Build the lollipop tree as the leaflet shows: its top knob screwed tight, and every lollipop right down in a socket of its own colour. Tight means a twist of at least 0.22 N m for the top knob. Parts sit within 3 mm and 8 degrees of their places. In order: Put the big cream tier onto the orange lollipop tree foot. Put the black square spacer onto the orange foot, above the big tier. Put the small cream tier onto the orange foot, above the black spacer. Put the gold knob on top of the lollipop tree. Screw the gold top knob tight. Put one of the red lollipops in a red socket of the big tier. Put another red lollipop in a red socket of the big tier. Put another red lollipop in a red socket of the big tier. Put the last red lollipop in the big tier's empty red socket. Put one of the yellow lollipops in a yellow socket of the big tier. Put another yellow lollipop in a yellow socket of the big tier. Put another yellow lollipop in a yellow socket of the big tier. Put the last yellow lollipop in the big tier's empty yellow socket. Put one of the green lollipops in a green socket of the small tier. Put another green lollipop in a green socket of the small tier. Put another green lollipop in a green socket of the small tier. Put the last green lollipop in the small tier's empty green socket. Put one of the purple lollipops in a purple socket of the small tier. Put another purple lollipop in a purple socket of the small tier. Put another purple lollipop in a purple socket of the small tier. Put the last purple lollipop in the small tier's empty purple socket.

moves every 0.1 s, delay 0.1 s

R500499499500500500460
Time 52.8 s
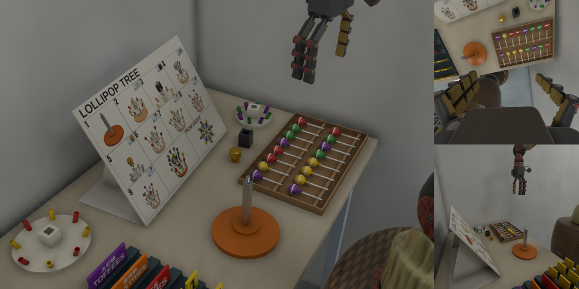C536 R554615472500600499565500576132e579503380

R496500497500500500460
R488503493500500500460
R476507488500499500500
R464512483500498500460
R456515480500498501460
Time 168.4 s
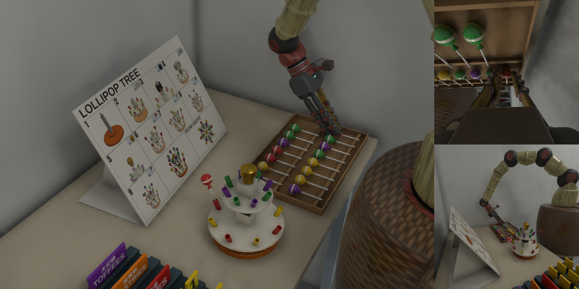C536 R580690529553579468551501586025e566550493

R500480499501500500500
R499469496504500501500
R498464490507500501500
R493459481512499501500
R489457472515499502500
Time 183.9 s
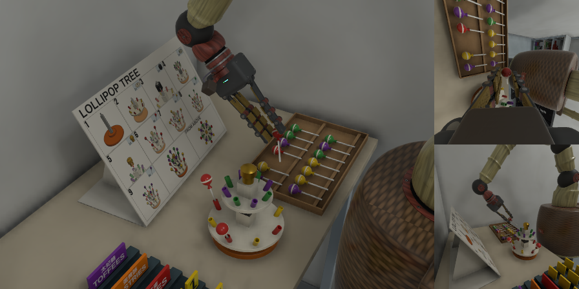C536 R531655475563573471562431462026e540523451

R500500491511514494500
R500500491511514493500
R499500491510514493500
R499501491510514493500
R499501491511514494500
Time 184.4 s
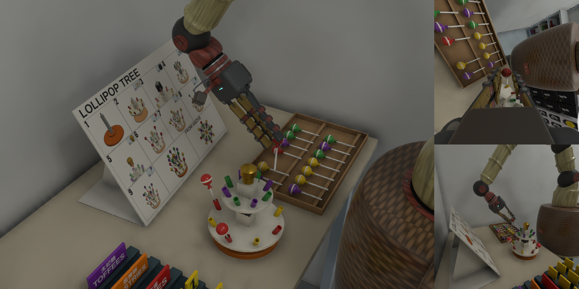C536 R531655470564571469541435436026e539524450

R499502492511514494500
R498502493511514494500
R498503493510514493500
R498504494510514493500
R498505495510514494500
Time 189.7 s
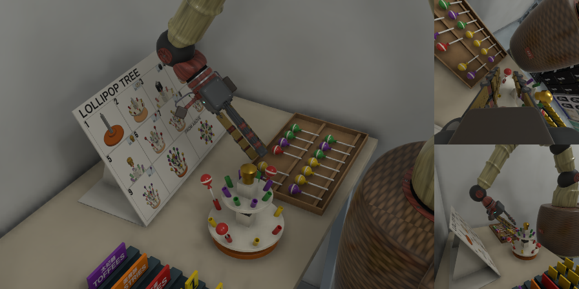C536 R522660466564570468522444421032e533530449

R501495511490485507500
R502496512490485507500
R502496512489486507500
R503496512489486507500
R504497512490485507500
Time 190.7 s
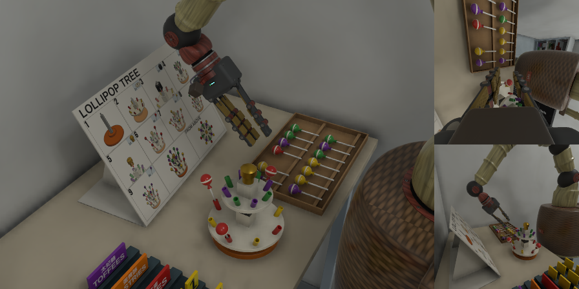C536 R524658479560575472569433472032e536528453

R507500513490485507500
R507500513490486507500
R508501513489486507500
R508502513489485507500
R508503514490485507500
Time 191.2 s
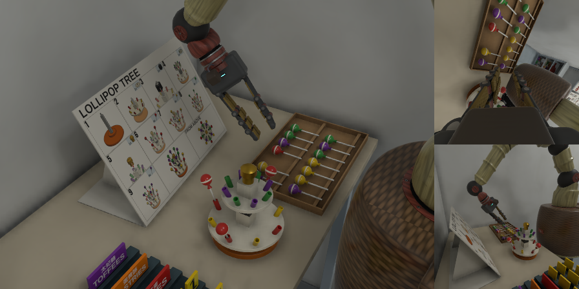C536 R527659486558577473580441505032e539527457

R509503514490485507500
R510503514490485506500
R509504514490485506500
R509505514490486507500
R510507514489486507500
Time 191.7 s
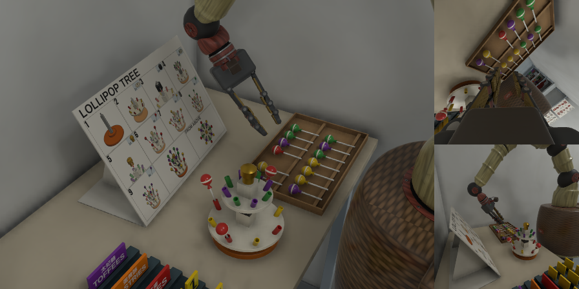C536 R531662493556578473581455538032e542529461

R510508515489485507500
R511509515489485506500
R510510515490485506500
R511513514490485506500
R509515515490485507500
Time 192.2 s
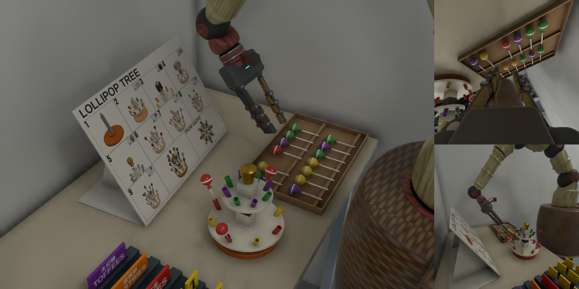C536 R536667501554579471571475566032e544533468

R508520513489486506500
R506524511489486506500
R503525506491489505500
R501522502495493503500
R501515500498496502500
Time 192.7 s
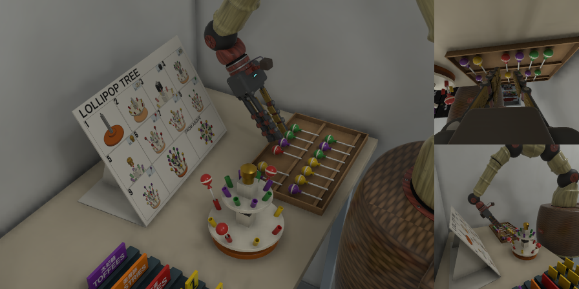C536 R539679508553579468554498584032e544544475

R501506499
hold
hold
hold
R500499499
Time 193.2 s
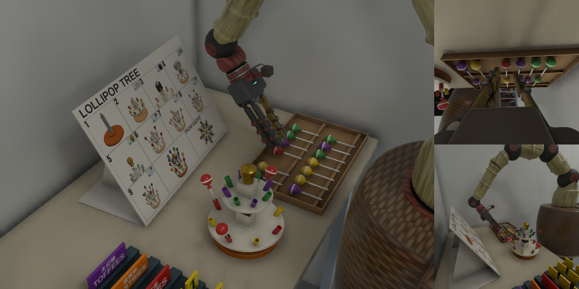C536 R539683508553579468551500586032e544547476

R499499498
hold
hold
hold
R500505499500500500496
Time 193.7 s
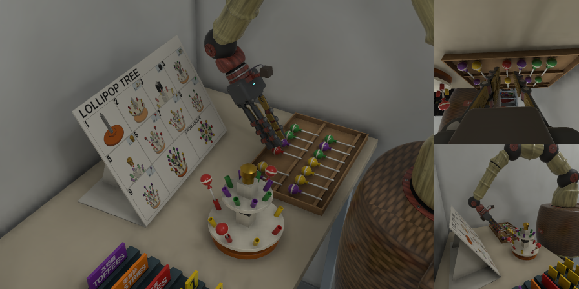C536 R539683508553579469551500586032e543547476

R500511499500501499500
R500514499
R500512499
R501507499
R501501499500500501500
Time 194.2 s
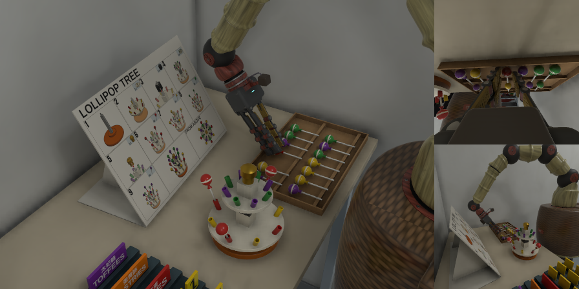C536 R538689508553578468552500585028e542552478

R501498499
hold
hold
hold
R500498499500500500494
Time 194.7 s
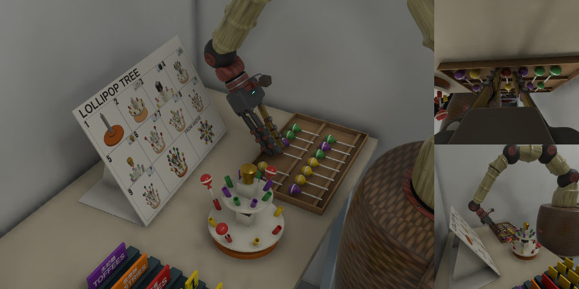C536 R538690508553579468552500585028e542552478

hold
hold
hold
hold
hold
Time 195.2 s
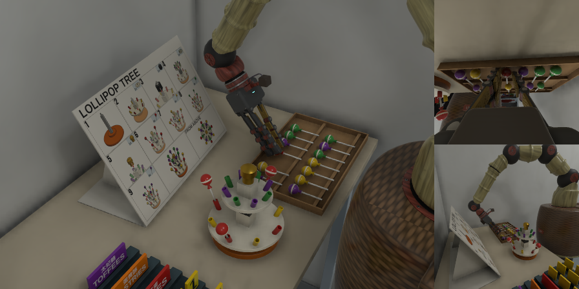C536 R538690508553579468552500585026e542552478

R501499500500500500494
hold
hold
hold
R501490499
R501480498
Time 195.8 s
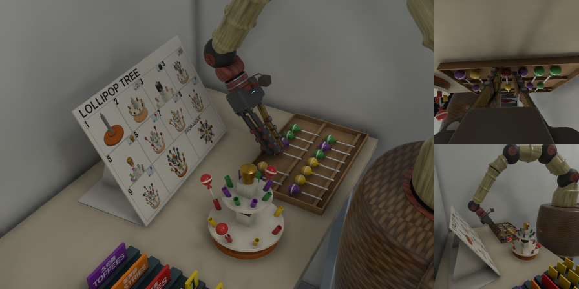C536 R538690508553578467552501585026e542552478

R500469496501503498500
R500465491500506495500
R499465483500509491500
R500469476500512487500
R501474472501513486500
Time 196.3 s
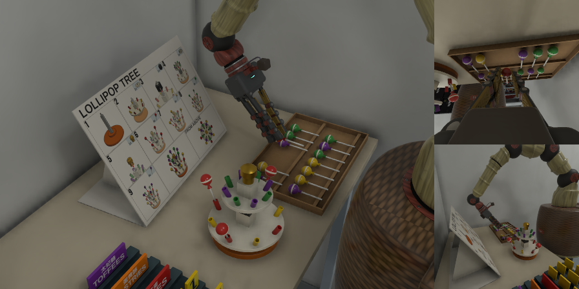C536 R538675505555576464558496581026e543543474

R501477473501514486500
R503479474501514486500
R504482475501514486500
R504485476502514486500
R504487477502514486500
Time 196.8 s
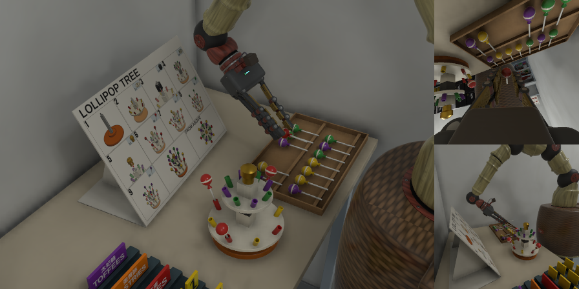C536 R539664491562562452573477565026e541540471

R504488478502514486500
R504488479502514486500
R504489480502514487500
R504490480502514487500
R504490481503514487500
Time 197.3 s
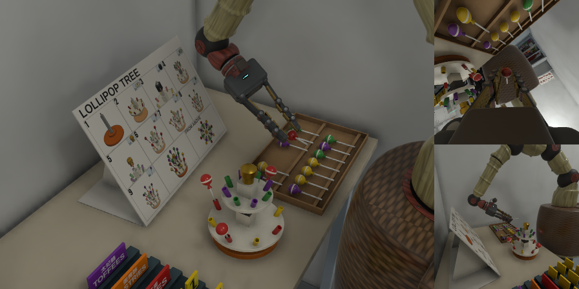C536 R541658480563549439578455544026e541541472

R504491482503513487500
R504491483503513487500
R504492482502514487500
R504493483502514487500
R505493483503514487500
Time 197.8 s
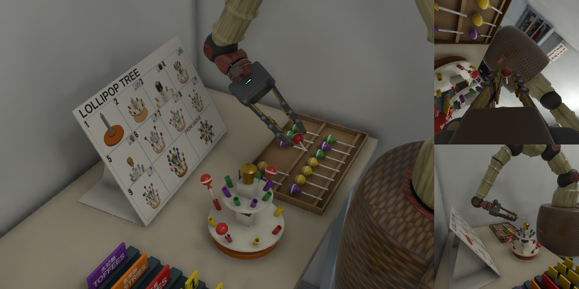C536 R542654470556538427572434522026e542542473

R504494484503514487500
R504494483503514487500
R504495484503514487500
R504494485503513487500
R504495485503514487500
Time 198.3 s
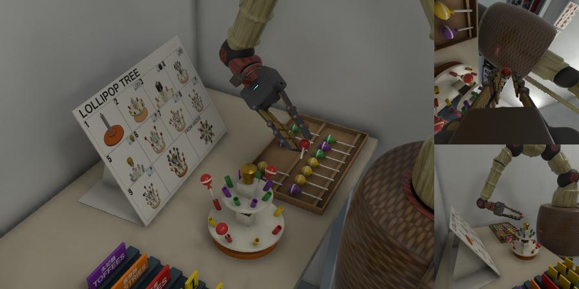C536 R544651462545530416557418501026e547541475

R504495485503514487500
R504496485503514487500
R503496485503513487500
R503496485503514487500
R503497485504514487500
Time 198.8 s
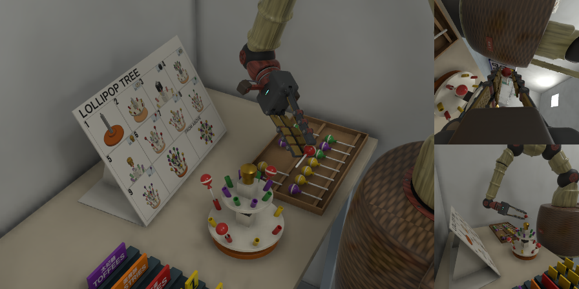C536 R546650454530526408533407484026e552538476

R503497486504514487500
R503497486503513487500
R503497486503514488500
R502498486503514488500
R502499486504514487500
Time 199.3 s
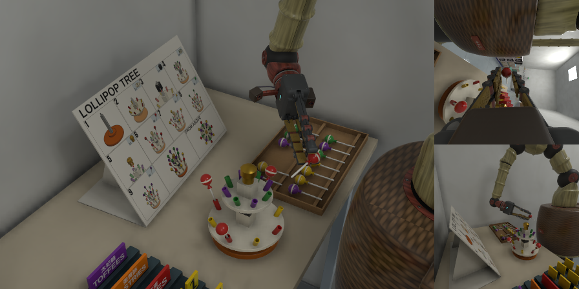C536 R547649447512527405505404473026e560533476

R502499486504513487500
R502499486504513487500
R501500486503514487500
R501500486503514487500
R500500487503514488500
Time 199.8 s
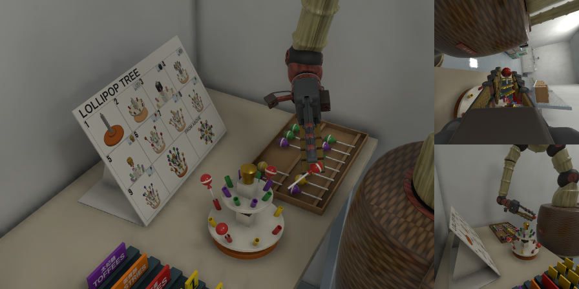C536 R548649440495533406474408470026e567527474

R500501487504514488500
R500502487504513487500
R499503488504513487500
R498503489503514487500
R497504489503514488500
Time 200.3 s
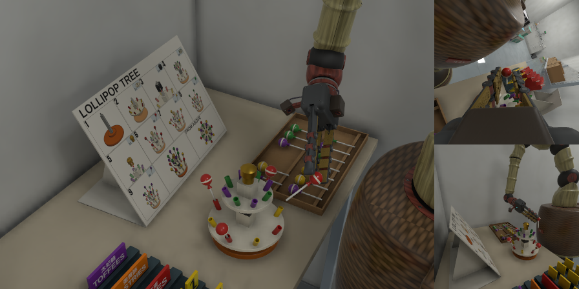C536 R548651433481542411447420474026e572521469

R497505490504514488500
R497505491504514487500
R497505491503514487500
R496506492503514487500
R495507494504514488500
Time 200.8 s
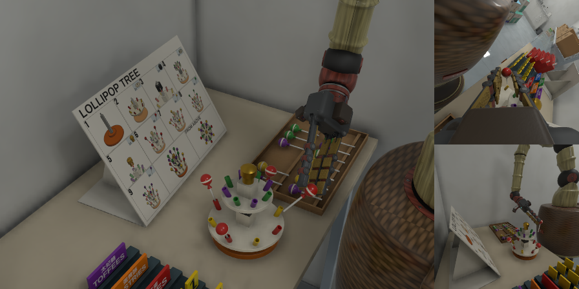C536 R546654428470553421424436487026e575515464

R495507496504514488500
R496507497504514488500
R497507498503513488500
R497507499503512489500
R496510500502508493500
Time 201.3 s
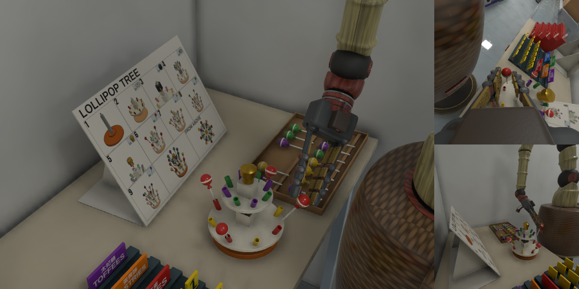C536 R543659426464565433411455504026e575510457

R495511502501504497500
R497508502
hold
hold
hold
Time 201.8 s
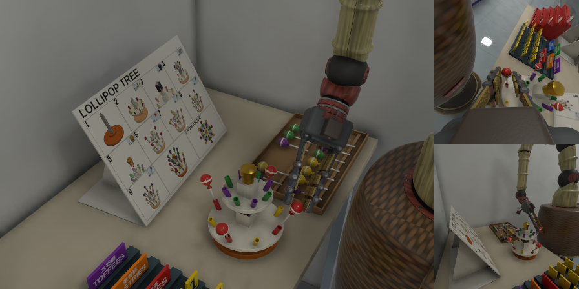C536 R541663427464568437408462511026e573512458

hold
hold
hold
hold
hold
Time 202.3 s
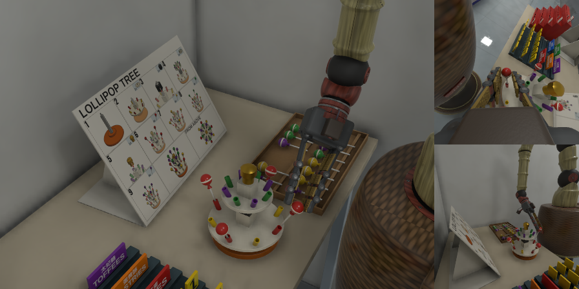C536 R541663427464569437408462511026e573512458

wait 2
R500502499
R499505499
R498508500
R497509502
R496510502
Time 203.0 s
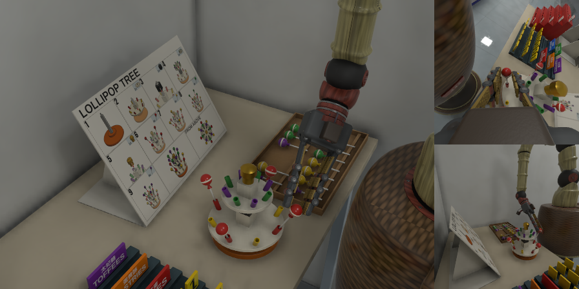C536 R541666427464569437408461510026e572514459

R497509502
R499505500
hold
hold
R500499500501500499514
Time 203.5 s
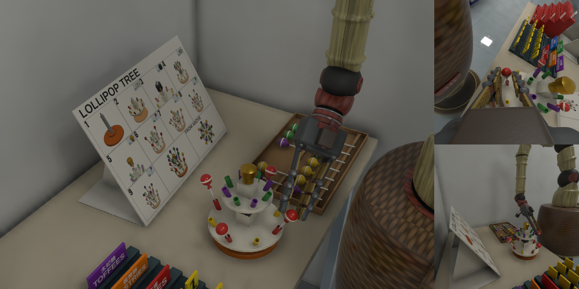C536 R539670428464568437408461511026e570518462

R500499500500500499506
hold
hold
hold
hold
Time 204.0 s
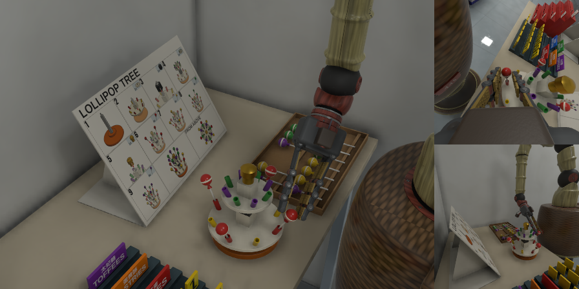C536 R539670428465569437408462511030e569518462

R503494500
R507486502
R508483504500498503500
R506486504499493507500
R504490504498489510500
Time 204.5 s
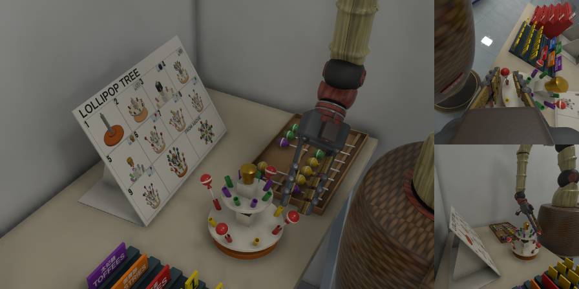C536 R541665429464568437409461510032e573514460

R503492504497486511500
R502493504497485512500
R502493504497485513500
R503493504497486513500
R503493504497486513500
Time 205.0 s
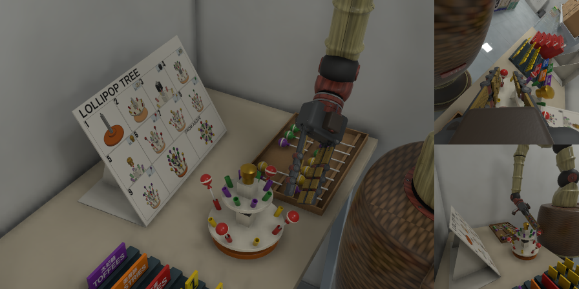C536 R542661432468558425419443491032e573518466

R502493504497485513500
R501493504496485512500
R501493505496485512500
R502493505497486513500
R502493505497486513500
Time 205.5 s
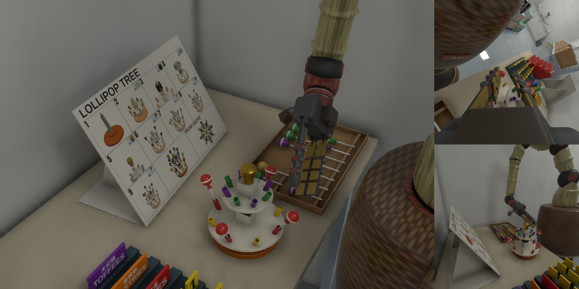C536 R543658435477546414439425476032e569524471

R502493505497486513500
R502493505497486513500
R502493506497485513500
R502494506497485512500
R502494507497486512500
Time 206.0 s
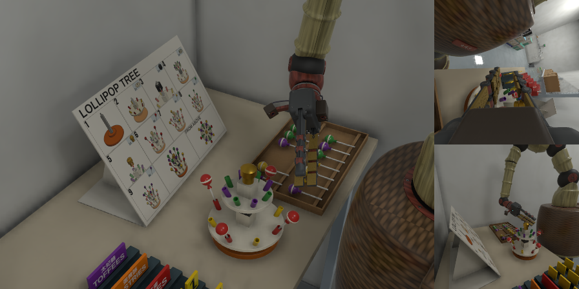C536 R544655438491537408466412468032e565529474

R502494506496486513500
R502494506496485513500
R503495506497485513500
R503495507497486513500
R503495508497486512500
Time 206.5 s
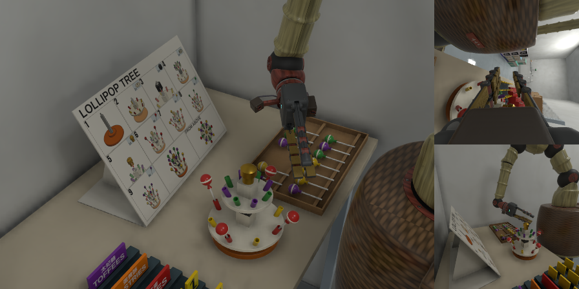C536 R545653443508531405497405469032e559533475

R503496508497486512500
R503496508497486513500
R504497508496485513500
R504497508496485512500
R504498508497486512500
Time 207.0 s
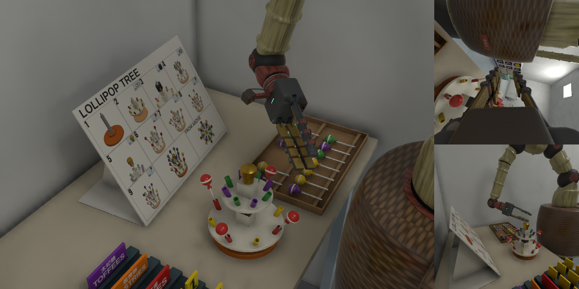C536 R546651447526529408527406478032e553535474

R504498509497486513500
R504498509497485513500
R504499509497485513500
R504500509497486513500
R505501509497486512500
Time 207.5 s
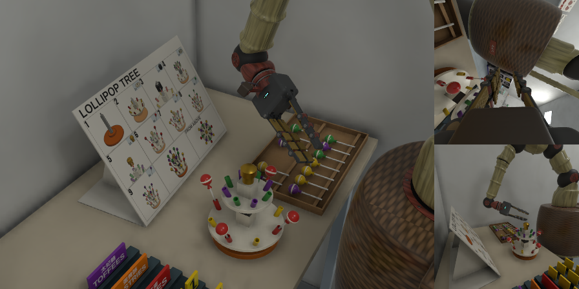C536 R548651453542532415552415494032e548536472

R505502509497485512500
R504503510497485513500
R504503510497486513500
R504504510497486513500
R504505510497486513500
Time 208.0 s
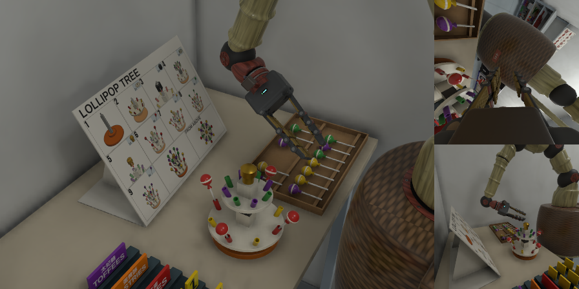C536 R550653458555538426569429515032e545535469

R504505510497485513500
R504506510497485513500
R504507509497486513500
R503508509497486513500
R503509510497486513500
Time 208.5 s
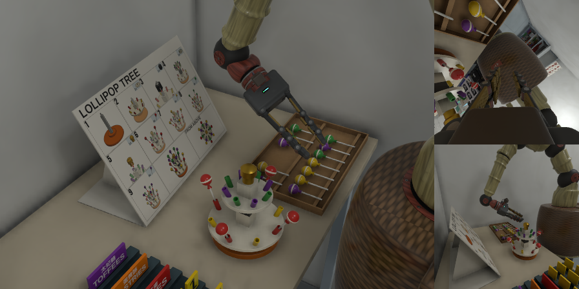C536 R552657464563548439577449538032e544533466

R503510510497486513500
R502511510497486513500
R502512510498485513500
R501514510498486513500
R500515510497486514500
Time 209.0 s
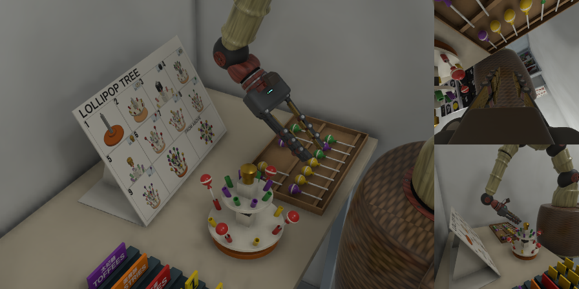C536 R553663470564560452574470561032e544531463

R499516511497486514500
R499518511498486514500
R498521510498486513500
R497523510497486513500
R496523508498489512500
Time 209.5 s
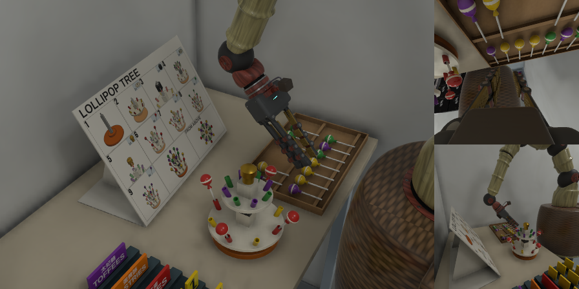C536 R552673475558573464560491579032e545531463

R498521504499493508500
R500515501500496504500
hold
R500500500
hold
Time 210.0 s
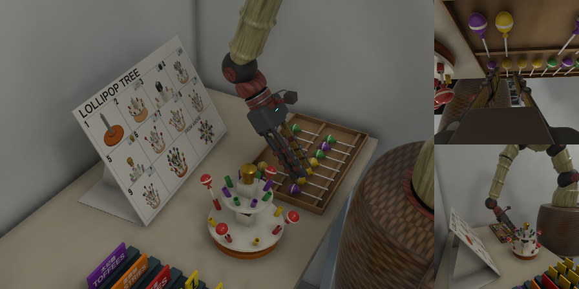C536 R550683478554578468551500586032e544534464

hold
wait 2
R501499500
Re502504499
hold
hold
